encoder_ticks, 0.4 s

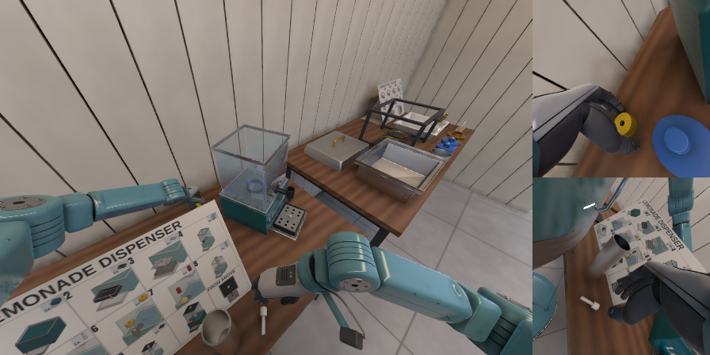R joints 48 30 -67 133 55 -74 -2, 285 4 134, 1 3 -100, 3 100 3, 26, tips 15 26 124, 21 67 125, 4 68 126. L joints 76 45 -100 70 43 -40 69, 615 359 17, 0 0 -100, -97 -26 0, 58, tips 15 -11 124, 21 -83 125, 4 -84 125. Torso joints 298. Base. Head 6 40. Camera 156 9 603, 76 9 -65, 11 -99 0
2598,2387,1290,3556,2671,1207,2022,26,15,26,124,21,67,125,4,68,126,2913,2563,915,2846,2543,1594,2833,58,15,-11,124,21,-83,125,4,-84,125,298,0,0,2048,2121,2507

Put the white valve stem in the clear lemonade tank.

2545,2343,1197,3482,2615,1259,1935,26,15,26,124,21,68,125,4,68,126,2913,2563,915,2845,2543,1595,2832,58,15,-11,124,21,-83,125,5,-84,125,298,0,0,2048,2121,2507
